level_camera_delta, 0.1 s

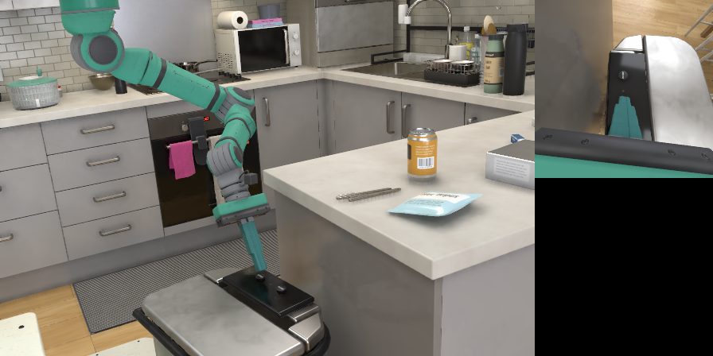R -63 607 1190, 26 84 -47, -87 0 -49, 0. Camera 1341, -2 31 95, 100 8 0

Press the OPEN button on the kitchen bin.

R499510500500500500501
